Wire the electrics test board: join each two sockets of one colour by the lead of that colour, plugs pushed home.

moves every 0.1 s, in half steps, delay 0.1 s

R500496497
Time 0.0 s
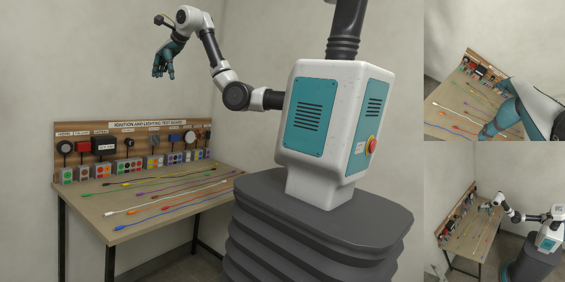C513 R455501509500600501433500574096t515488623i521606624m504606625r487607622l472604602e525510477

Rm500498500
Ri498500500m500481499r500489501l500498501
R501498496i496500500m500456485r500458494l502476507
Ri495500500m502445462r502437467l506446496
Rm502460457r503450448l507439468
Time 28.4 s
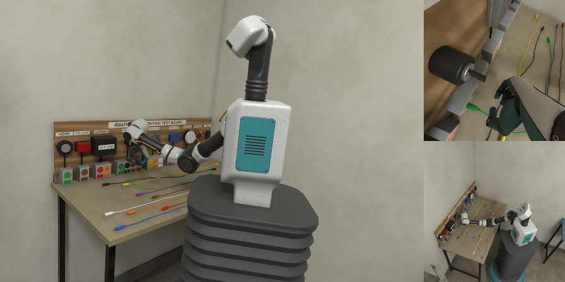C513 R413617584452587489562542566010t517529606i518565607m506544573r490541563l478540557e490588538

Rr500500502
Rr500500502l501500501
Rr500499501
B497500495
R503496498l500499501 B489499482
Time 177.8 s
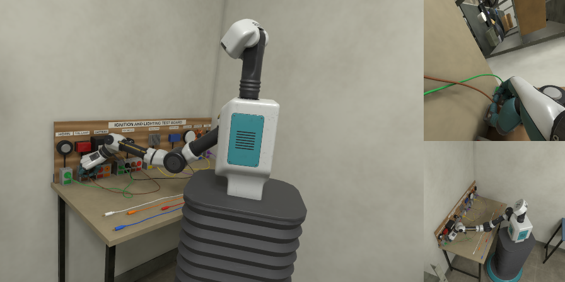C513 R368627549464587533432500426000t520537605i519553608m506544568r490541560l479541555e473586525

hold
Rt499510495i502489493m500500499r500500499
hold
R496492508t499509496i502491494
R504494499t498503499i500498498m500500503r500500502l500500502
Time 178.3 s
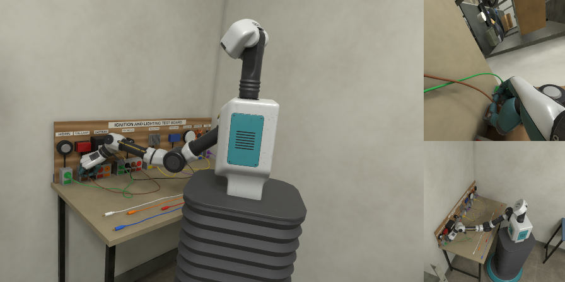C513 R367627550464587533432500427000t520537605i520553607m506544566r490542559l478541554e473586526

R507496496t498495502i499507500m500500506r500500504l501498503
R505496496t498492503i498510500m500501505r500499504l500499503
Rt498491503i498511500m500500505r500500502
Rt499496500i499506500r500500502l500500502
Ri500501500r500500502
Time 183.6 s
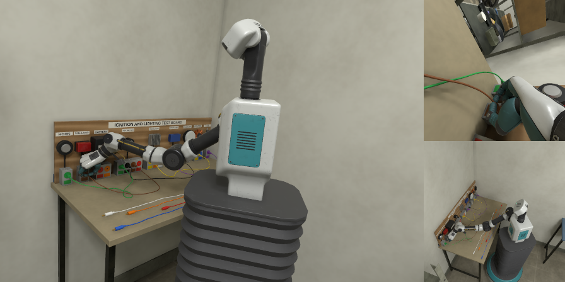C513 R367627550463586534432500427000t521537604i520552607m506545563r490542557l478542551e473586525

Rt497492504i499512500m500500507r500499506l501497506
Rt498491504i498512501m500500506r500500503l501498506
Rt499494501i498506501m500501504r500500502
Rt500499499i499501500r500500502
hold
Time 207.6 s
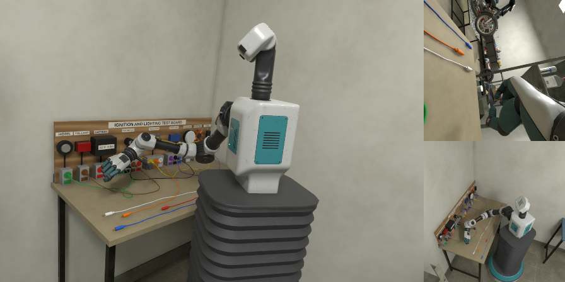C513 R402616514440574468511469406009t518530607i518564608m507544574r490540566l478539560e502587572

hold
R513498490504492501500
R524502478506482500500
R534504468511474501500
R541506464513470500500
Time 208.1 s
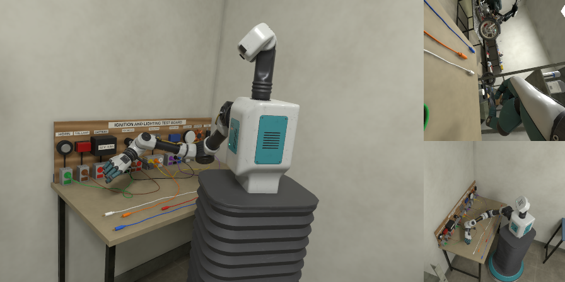C513 R406617511443575465521472406009t518530607i518564608m507544574r490540566l478539560e502588571

R544508461513466502500
R544510461513466502500
R544510459513466502500
R546512460513466502500
R546512460512466505500
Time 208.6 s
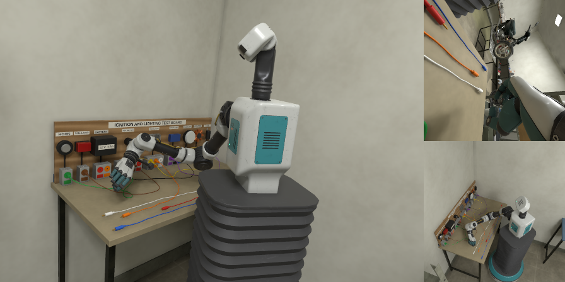C513 R417620501453578459548484414009t518530607i518564608m507544574r490540566l478539560e501594562

R546514460513466507500
R544516459513466507500
R544520459512468505500
R541522464510470505500
R538524467508472506500
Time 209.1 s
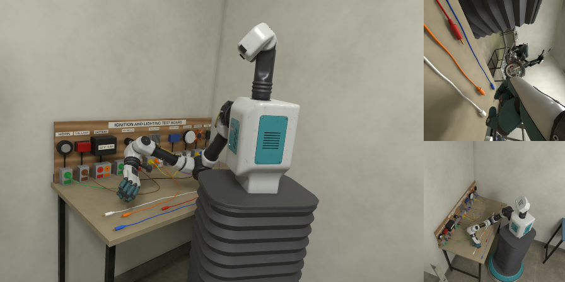C513 R428625492460580455570494429009t518530607i518564608m507544574r490540566l478539560e501601551

R530528474508478506500
R521528481505486503500
R512518490503492501500
R505506496
hold
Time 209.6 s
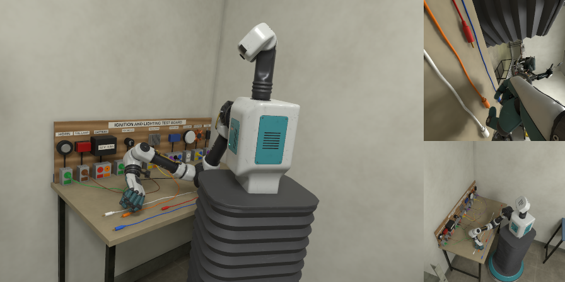C513 R433631487464580452580500440009t518530607i518564608m507544574r490540566l478539560e504606540

hold
R500514500
R499530503
R499532503
R500524500t500505500i500495500
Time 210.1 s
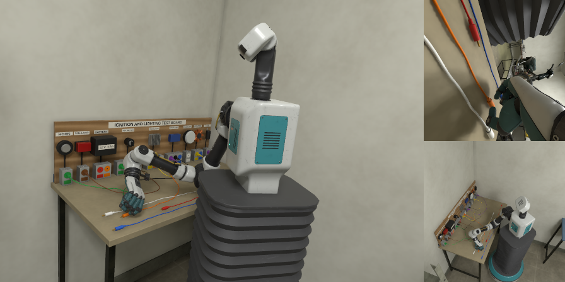C513 R433636488464580452580499440009t518530607i518564608m507544574r490540566l478539560e504607539

R503514497
R505508496i501495500
R504504499i501495500
Rt501498500i500500501
Rt501501498i500497498m500500499r500500499l500500499
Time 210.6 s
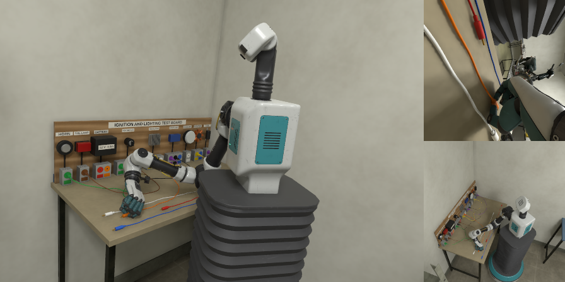C513 R433637487464580452580499440003t517534607i518559608m507544574r490540566l478539560e505607538

Rt501505496i501494496m500500497r500500497l501500497
R503502501t501508496i501492496
Rm500500497r500500497l501501497
Rt501508497i501491497m500500497r500500497l501500497
R498490507503502501500t501509496m500500497r500500497l500500498
R493468517505510503500i502491496m500500497r500500497l500500498
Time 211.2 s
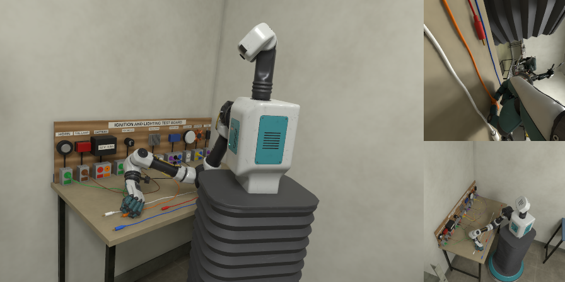C513 R433638487464580452580499440002t517534605i518558607m507544570r490540562l479540556e505607538

R485450532506520505500t501508496i502492496m500500497r500500497l500500498
R478448544506530506500t501505498i501495498m500500497l500501498
R475458554506536506500t501504498i500496498m500500497r500501498l500501498
R473464555508538506500m500500497
R473470555510538505500m500501498r499501499l500501499
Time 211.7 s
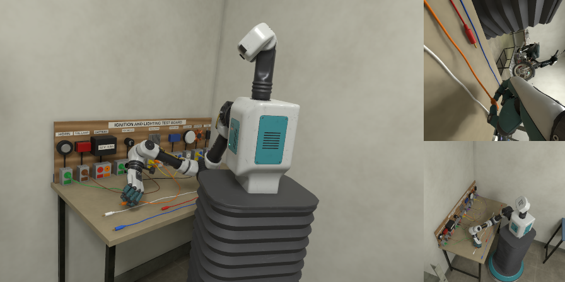C513 R428628499452581467564506423002t518534606i518558608m507544565r491541558l479540552e507600556

R471474555512538505500t500504498m500501498r499501499
R471480555512538505500
R469484556512536505500
R469488556512536505500r500501499
R469490556512538505500
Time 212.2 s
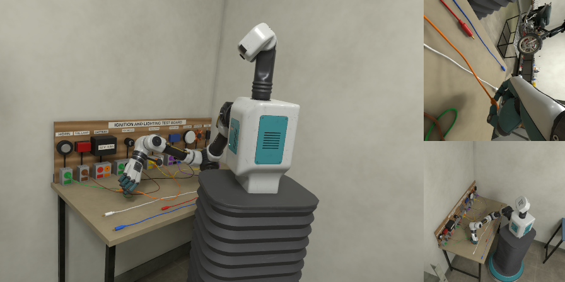C513 R420623514442581492535517408002t518534606i518558608m507545563r490542557l478541551e508593567

R469492554512538505500
R469494556513538502500i501495498r500501499
R469494554513538500500t500506497i501494497
R467494554513538500500t500504498i501496498
R465494557513538500500i501495497
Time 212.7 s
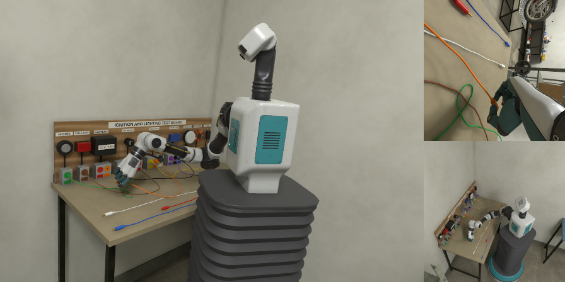C513 R411621530443580520503527404002t518534606i518558608m507545563r490543556l478541551e508593567

R465494557513536500500t500506498i501494497
R465494557512538498500t500504498i501495497
R465496557512538498500t500506497i501494497
R463496557511538496500t500507497i501493497
R464498559511536496500t501508496i502492496
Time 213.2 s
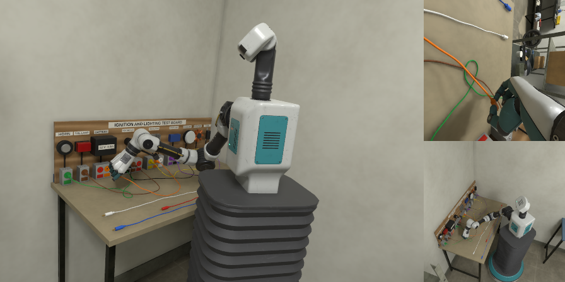C513 R403621546455577545473536411002t518534606i518558608m507545563r490543556l478541551e501595561

R462498560511538495500t501509496i502491495
R462502560511538495500t501510495i502490494
R462508558511536495500
R463514556511532495500t501511495
R467518548510528493500
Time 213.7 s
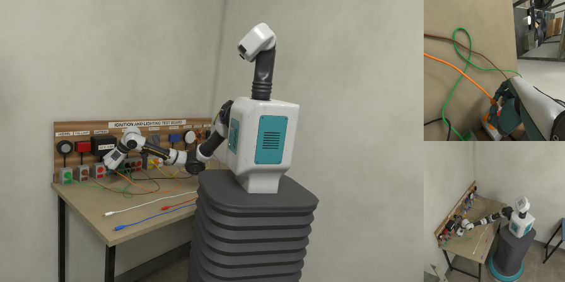C513 R393623563477574563448546428002t518534606i519557608m507545563r490543556l478541551e489595552

R473520540507520496500
R481514525504512499500
R493506511502504499500
Rt500508497i501492496
Rt500505498i501495497l500501499
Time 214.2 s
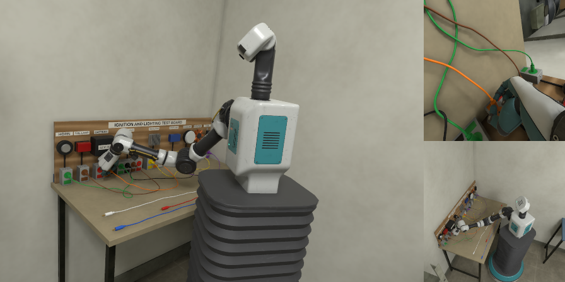C513 R388627570488572568441550437002t518534607i519557608m507545563r490543556l478541551e483593548

hold
R502496499
R496496501
R493494504
R491494505
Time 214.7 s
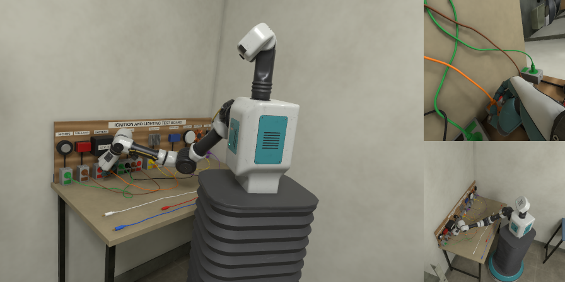C513 R388627571488572568441550437002t517534607i519557608m507545563r490543556l478542550e482593548

R494494506
R494496506
R495496506
R497496503
Rt500506497i501494497l500500501
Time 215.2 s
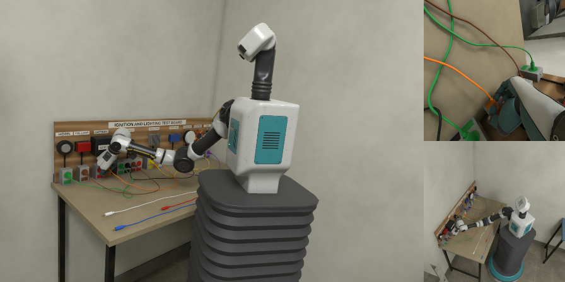C513 R386626572488572568441550437002t518534607i519557608m507545563r490543556l478542550e480592547

Rt500507497i501493497
Rt500508496i501492496
Rt500510495i501491495
R503494501503500501500t501513493i503488493m500500501r500500501l501499500
R501494504507494508500t502520488i504482488
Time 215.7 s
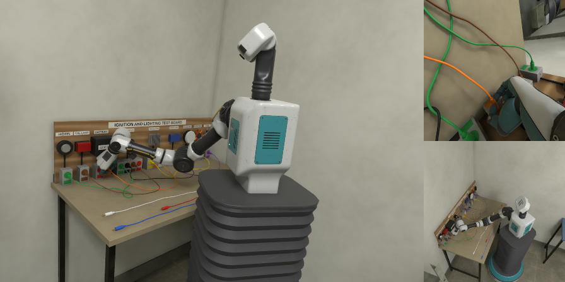C513 R385626572488572568441550437002t518534607i518557608m507545563r490543556l478542551e480591547

R499492504510488513500t503524484i505478484
R499490509509484510500
R497490509506486505500r500500499
R496490508t502525483m500500499
hold
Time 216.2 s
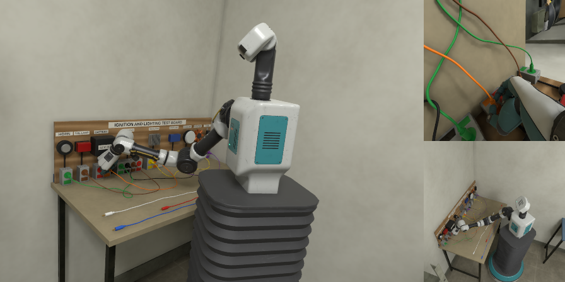C513 R385626573477567570444550434002t519534607i519557608m507545563r490543556l478541551e484593550

hold
hold
hold
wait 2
R498494507497494499500
R494494508497490497500
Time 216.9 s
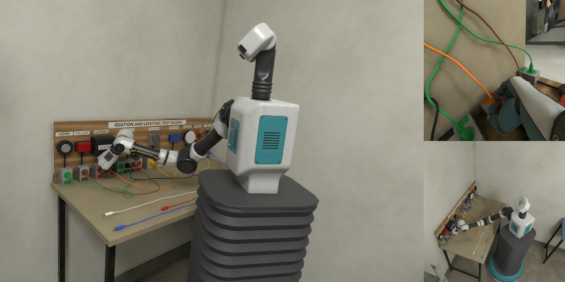C513 R384626573476568570446550433002t520534607i519557608m507545563r490543556l478541551e484592550

R493494511497488497500
R493496511497488497500
R490496514497490497500
R492496513497494497500
R493498511t500523484
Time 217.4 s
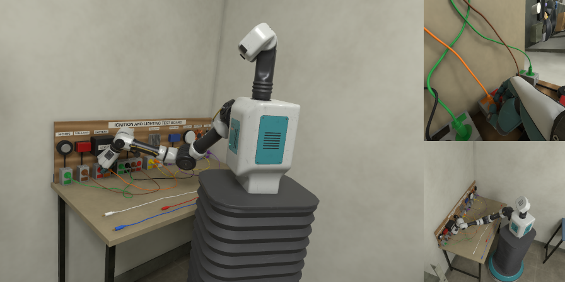C513 R383625574472570565454550426000t519536606i518557608m507545563r490543556l478541551e482590553

hold
Rt501521487i506477481
Rt501518490i506476479
R497498511499502498500t503513495i505478483
Rt503506502i505480486
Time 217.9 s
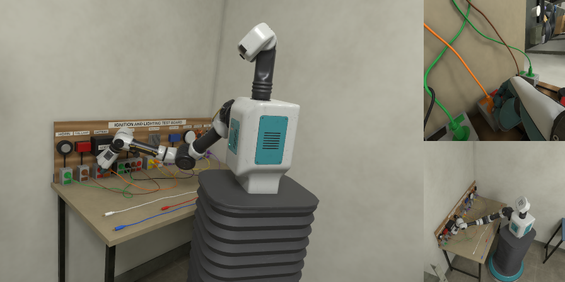C513 R382626574470570565455549426000t518552594i519552606m507545562r490543556l478541551e482590552

Rt502504503i504481486
R504492511i504482486
R500494506t500495507i502490492m500499503r500499502l500499501
R498496501t499484510i499504498m499499509r500498506l501498506
Rt499478512i498512501m499500508r500498509l500498505
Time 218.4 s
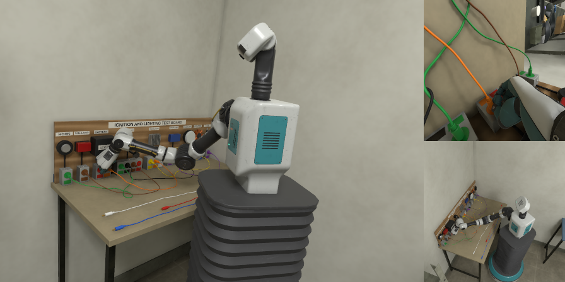C513 R382626574470570565454549426000t519553595i519552608m507544566r490541558l478540553e482590552

R500496500499504496500t499480511m500499504r500499508
R507498496496510495500t499484509m500500502r500500506l500500502
R515500495496516493500t500486506m500500502r500500504
R519502494496520493500t501488505r500500502l501500502
R523504493496520493500t503490505m500500502r500500499
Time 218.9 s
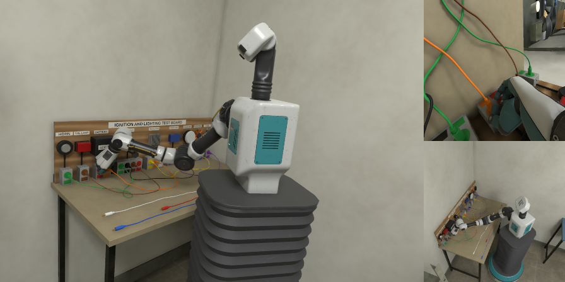C513 R383626572478572566450549429006t515532604i518563608m506544572r490540567l479539558e481590550

R525504492496520493500t503492504m500500502r500500499l500500502
R522500489496518495500t501500501
R519496486498518494500t500504499l500500501
R517498486499516496500t499505498
R510496493499510498500
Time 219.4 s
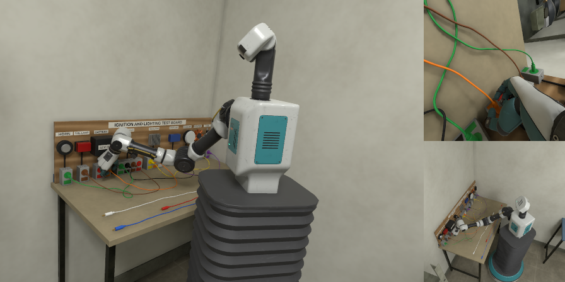C513 R388627570492574566441550436010t518529607i518563608m506544574r490540566l479539559e481592547

Rt500502499
hold
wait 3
R503496497
hold
R504498499
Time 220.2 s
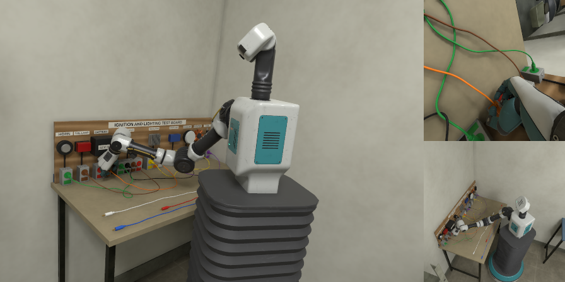C513 R389627570493575566441550437007t518531606i518563608m506544574r490540566l479539559e481592547

hold
R504496499
hold
Rt500501500i501497500
Rt500504500i501494500
hold
Rt500503500i500494500
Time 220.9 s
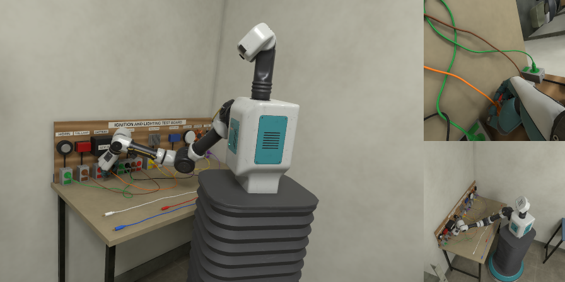C513 R389627570493575566441550437002t518534606i519558608m506544574r490540566l479539559e481592547

Rt500502500i501494500
Rt500502500i501494499
Rt500499500i500498499
Rt500503498i500495497m500500499r500500498l500500499
Rm500500498r500500497l500500498
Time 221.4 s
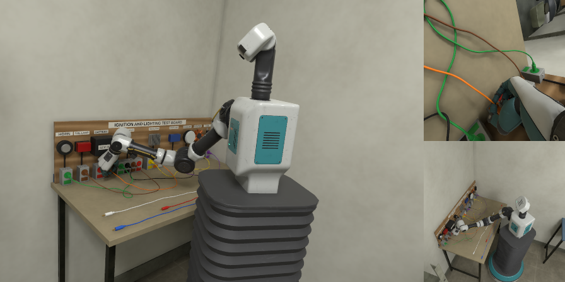C513 R389627570493575566441550437000t518535606i519553608m506544574r490540566l479539559e481592547

Rt500504498m500500497r500500497l500500497
Rt500505498i501495497m500500497r500500497
Ri501494497m500500497r500500497l501501498
Rt500506497m500500497r500500497l501501498
Rt501507497i502493496m500500497r500500497l501501498
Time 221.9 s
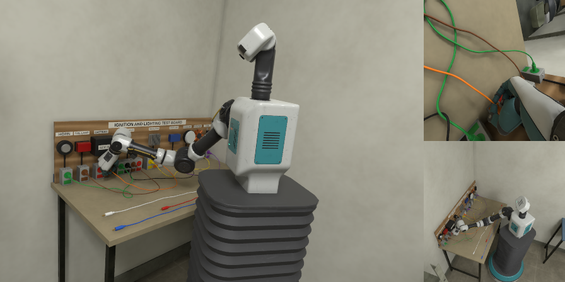C513 R389627570493575566441550437000t517536606i519552608m506544569r490540561l479540555e481592547

R500496500t501508496i502492495m500500497l500500498
R499496503t501508496i501492495m500500497r500501498l500500498
R495494506t500509496m500500497
R493492511500500500500t501510495i501491494m500501498r499501498l500501498
R490492514r499501499
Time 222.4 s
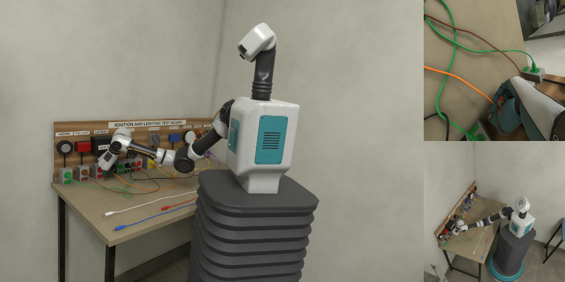C513 R389627570493575566441550437000t518537606i519551607m506544564r490541558l479540553e480592547

R488492516i502490494
R484492517t501511495r500501500
R484494517m500500501l500500501
R484490517t501512495i502489494
R485490519t501512494
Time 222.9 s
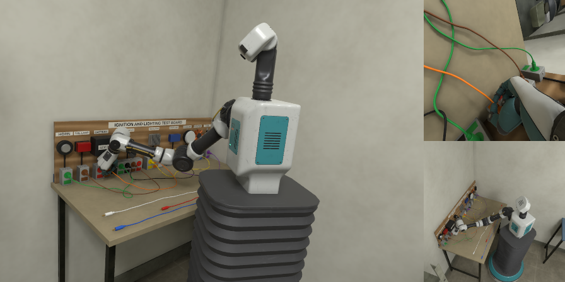C513 R388627571494575566441550437000t519537605i520551606m506545565r490542558l478541552e479590547

Rt501513494i502488493
R485490519
hold
Rt501514493i503487492m500500499r500501499l501500499
R488490514i502487493l500500499
R497492503t500508497i501495497m500500502r500500502l501500501
R505494494t499498502i499507501m500499503r500497504l500499503
R505496494t499492502i498513502m500499509r500499505l501498507
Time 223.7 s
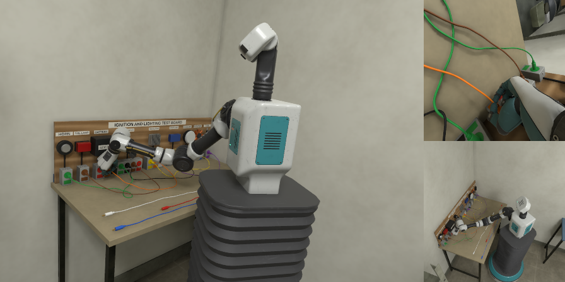C513 R388627571493575566441550437000t519538605i520551606m506545566r490542558l479541553e480591548

Rt499491502i498513501r500499503
Rt499492502i498508501m500500506r500500502
Rt499497500r500500502l500500502
Rt500500499i499500500r500500502
R504496499i500499500r500500502
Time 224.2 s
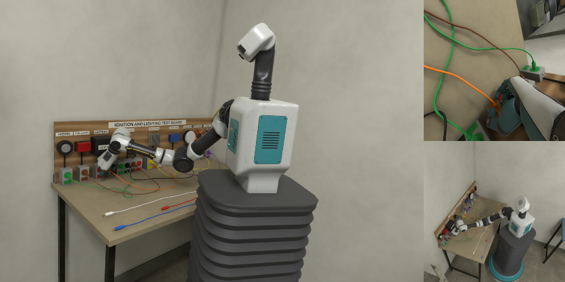C513 R388627571493575566441550437011t517528607i517565608m507543574r490541563l479539559e480591547

R504496499t500501500r500500502
R509486481499494503500
R517474455497486505500
R528470435495476506500
R531472425492468507500
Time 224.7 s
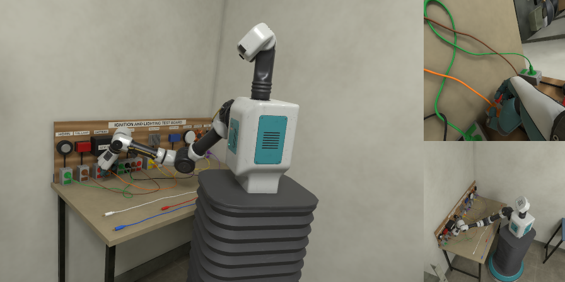C513 R390624565487575565444548433009t517530606i518564608m507543574r490541566l479539560e484594548

R531478423490464507500
R529486424490462507500
R530492428490462507500
R530496430490462507500
R529496432487462506500
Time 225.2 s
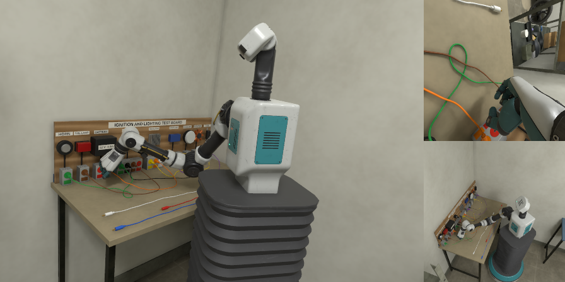C513 R396621547466578552463540416009t517530606i518564608m507543574r490541566l479539560e492597550

R527498433487462504500
R528498435489462504500
R528500435489462504500
R526500435487462504500
R526500435486462502500
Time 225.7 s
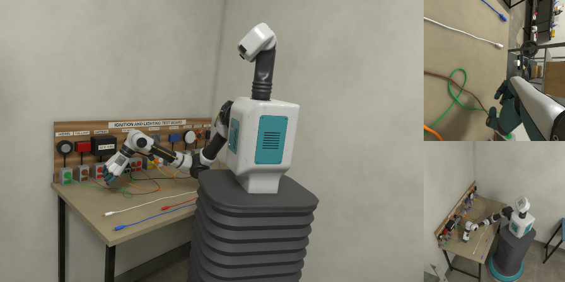C513 R402621528447580527495529404009t517530606i518564608m507543574r490541566l479539560e499599553

R527502437485462500500
R525502438487462500500
R525504438487462500500
R523502438487462500500
R523504438487462498500
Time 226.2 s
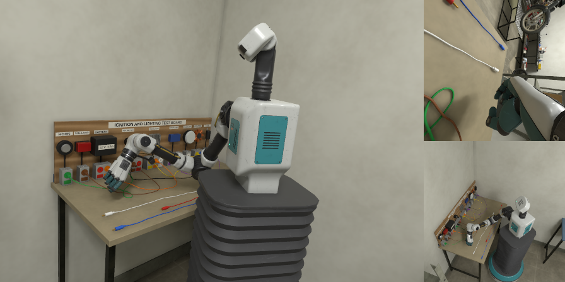C513 R408623511442582499527518405009t517530606i518564608m507543574r490541566l479539560e500601550

R523506438486462496500
R523510438486462496500
R523510438486462496500
R521514441488464495500
R519518446490466495500
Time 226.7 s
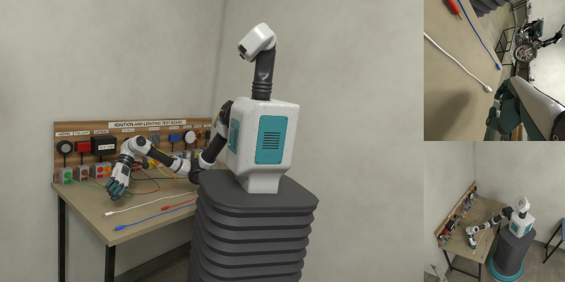C513 R414626495449581471557506418009t517530606i518564608m507543574r490541566l479539560e496603541

R517522453491472497500
R512524465493478498500
R508518479497486497500
R505506490
R504498499500500500500
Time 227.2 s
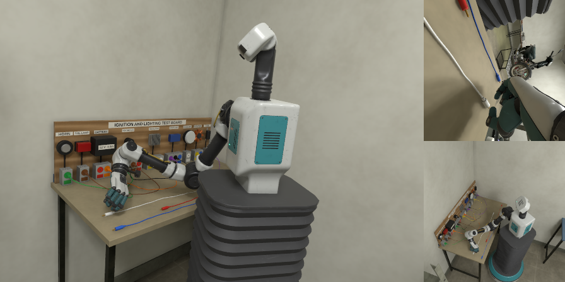C513 R417631485459580457572500431009t517530606i518564608m507543574r490541566l479539560e493604533

hold
hold
hold
hold
R499498498
hold
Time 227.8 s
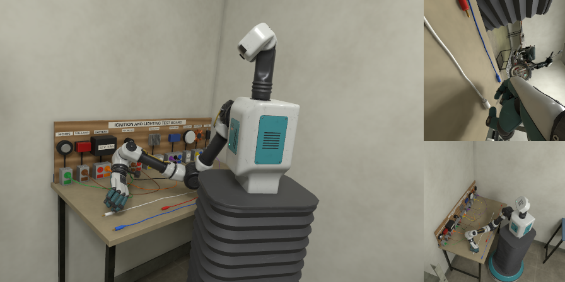C513 R417631486459580457572500431009t517530606i518564608m507543574r490541566l479539560e494604533

hold
hold
R503512501
R503528503
R503532501500498500500
R502524499t500504500i501495500
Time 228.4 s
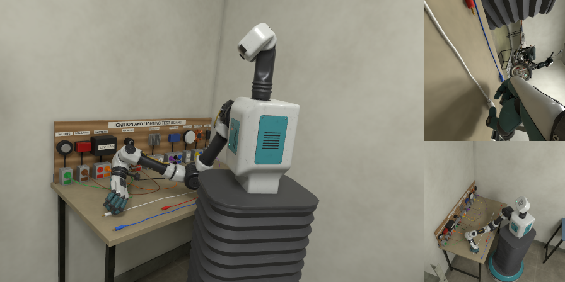C513 R417636486459580457572500431009t517530606i518564608m507543574r490541566l479539560e494605532

R499512498
R501506497t500504500i501495500
Ri500495500
R501502502t500502500
Rt500497500i500500501
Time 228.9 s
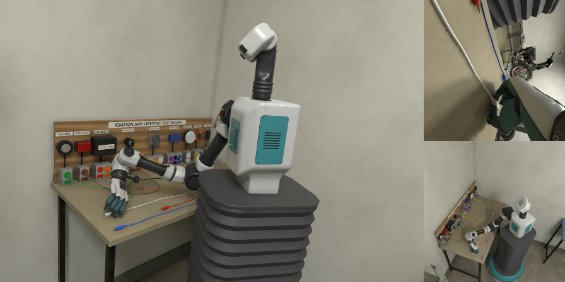C513 R417637486459580456573500431002t517534607i518559608m507543574r490541566l479539560e494605532

Rt501501498i501497498m500500499r500500499l500500499
Rt501505496i501493496m500500497r500500497l501500497
Rt501510495i502490495
Rt501508497m500500497r500500497l501500497
R498488507502502499500t501508497m500500497r500500497l501500497
